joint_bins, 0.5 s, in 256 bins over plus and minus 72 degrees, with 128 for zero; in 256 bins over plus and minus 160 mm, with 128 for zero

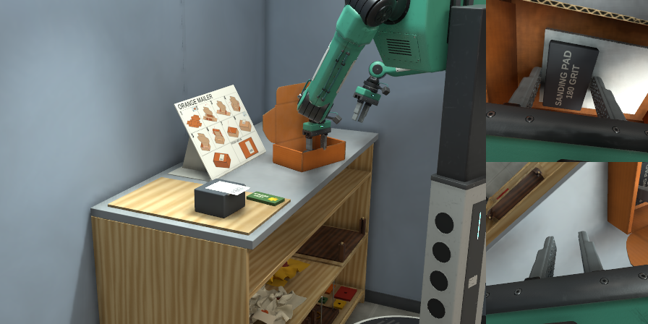R joints 29 50 -52 97 66 -62 34, 542 -273 130, 15 34 -93, -1 94 35, 30. L joints 33 -1 -56 62 26 -84 49, 548 -43 31, -1 1 -100, -1 100 1, 65. Torso joints 929. Base. Camera -1119 1672 730, 74 -60 -30, -63 -78 0

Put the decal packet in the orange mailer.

128 128 128 128 128 128 128 70 130 136 130 154 133 107 134 152 127 128 128 128
